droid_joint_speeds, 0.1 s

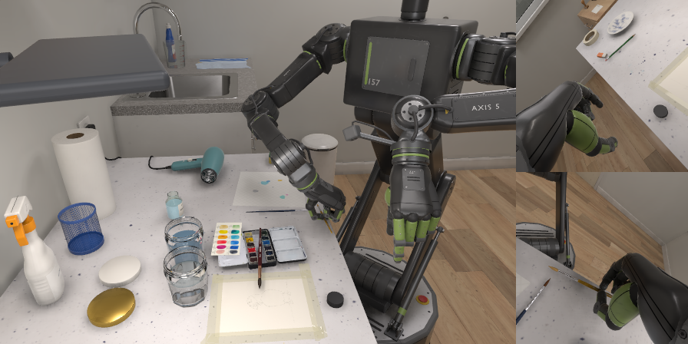R joints 58 16 -74 78 -85 84 102, 390 5 25, -3 -4 -100, -70 72 -1, 0, tips 18 37 106, 19 53 107, 7 43 65, -10 41 58, -21 41 53. L joints 92 45 -101 108 52 -86 101, 523 223 156, -1 0 -100, -84 -54 1, 38, tips 15 -11 124, 15 -83 126, 6 -44 74, -10 -40 66, -21 -39 59. Torso joints 399. Camera 1053 384 565, -65 -60 -47, -67 74 -2

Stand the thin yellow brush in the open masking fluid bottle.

[0.08, 0.58, 0.32, 0.76, -0.04, -0.28, 0.02, 1.00, 0.000, 0.000, 0.000, 0.000, 0.000, 0.000, 0.000, 0.000, 0.000, 0.000, 0.000, 0.000, 0.000, 0.000, 0.000, 0.00, 0.00, 0.00, 0.00, 0.00, 0.00, 0.00, 0.60, 0.000, 0.000, 0.000, 0.000, 0.000, 0.000, 0.000, 0.000, 0.000, 0.000, 0.000, 0.000, 0.000, 0.000, 0.000, 0.000]
